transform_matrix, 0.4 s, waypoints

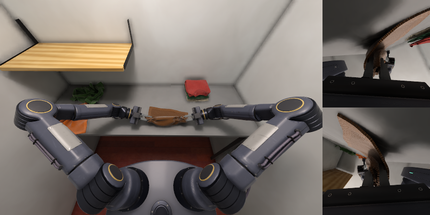R 426 -145 856, 0 92 -40, -87 -20 -46, 11. L 429 76 856, -2 -92 -39, 86 -22 46, 11. Base. Head 0 52. Camera 48 0 1468, 61 0 -79, 0 -100 0
right matrix: 0.499 -0.867 -0.001 0.426 -0.343 -0.198 0.918 -0.145 -0.796 -0.458 -0.396 0.856; gripper: 0.011
left matrix: 0.510 0.860 -0.018 0.429 0.331 -0.216 -0.919 0.076 -0.794 0.463 -0.395 0.856; gripper: 0.011
base: 0.000 0.000 0.000
head: 0.000 0.908

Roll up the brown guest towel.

right matrix: 0.202 -0.979 0.004 0.427 -0.402 -0.080 0.912 -0.144 -0.893 -0.186 -0.410 0.856; gripper: 0.007
left matrix: 0.214 0.977 -0.012 0.431 0.397 -0.098 -0.912 0.075 -0.892 0.191 -0.409 0.857; gripper: 0.006
base: 0.000 -0.001 0.000
head: 0.002 0.906
